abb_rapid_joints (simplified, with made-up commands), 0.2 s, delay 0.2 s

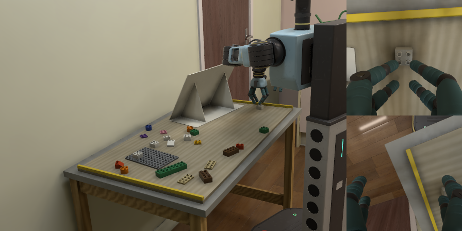R joints 68 82 -81 131 79 -82 -41, 352 -298 882, 0 0 -100, 0 100 0, 112, tips 19 -66 131, 19 66 131, -19 66 131, -19 -66 131. L joints 81 -15 -105 62 -92 75 -85, 412 -146 824, 0 0 -100, -96 -29 0, 16, tips 18 16 131, 19 -16 131, -19 -16 131, -19 16 131. Torso joints 683. Base. Camera -945 1427 1465, 76 -56 -32, -61 -79 -7
T_ROB_R: MoveAbsJ [67.9,82.3,-81.0,130.6,79.2,-82.2,-41.2], v10, fine, tool0;
T_ROB_R: g_MoveTo 111.7;
T_ROB_R: Set_thumb [18.6,-65.9,131.2];
T_ROB_R: Set_index [18.6,65.7,131.2];
T_ROB_R: Set_middle [-18.6,65.7,131.2];
T_ROB_R: Set_ring [-18.6,-65.7,131.2];
T_ROB_L: MoveAbsJ [81.1,-15.4,-104.7,61.7,-92.2,75.1,-84.6], v10, fine, tool0;
T_ROB_L: g_MoveTo 15.9;
T_ROB_L: Set_thumb [18.4,15.8,131.5];
T_ROB_L: Set_index [18.6,-16.3,131.4];
T_ROB_L: Set_middle [-18.6,-15.8,130.9];
T_ROB_L: Set_ring [-18.6,15.8,131.1];
Set_torso [683.0];
Set_base [0.0,0.0,0.0];

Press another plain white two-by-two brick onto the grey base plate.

T_ROB_L: MoveAbsJ [79.0,-16.9,-106.0,58.2,-92.8,73.8,-86.1], v80, fine, tool0;
T_ROB_L: g_MoveTo 3.7;
T_ROB_L: Set_thumb [18.4,9.8,131.5];
T_ROB_L: Set_index [18.6,-10.3,131.4];
T_ROB_L: Set_middle [-18.6,-11.9,130.9];
T_ROB_L: Set_ring [-18.6,10.8,131.1];
Set_base [-0.1,0.1,0.0];
